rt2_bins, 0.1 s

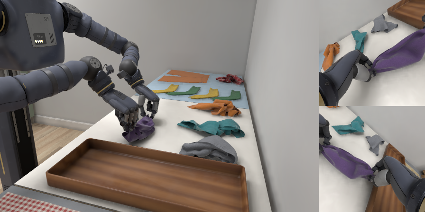R 498 -101 68, 1 5 -100, 100 7 1, 0, tips 16 41 123, 16 56 125, 7 45 63, -10 43 56, -22 42 51. L 502 88 28, 2 -21 -98, -100 0 -2, 0, tips 16 -38 123, 16 -57 124, 7 -44 66, -10 -42 59, -22 -41 54. Base. Camera 781 -744 401, -25 91 -34, 96 28 4

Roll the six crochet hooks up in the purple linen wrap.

0 128 128 128 128 128 128 255 128 128 128 128 128 128 128 128 128 128 128 128 128 128 128 128 128 130 128 128 128 254 128 128 128 128 128 128 128 128 128 128 128 128 128 128 128 128 128 128
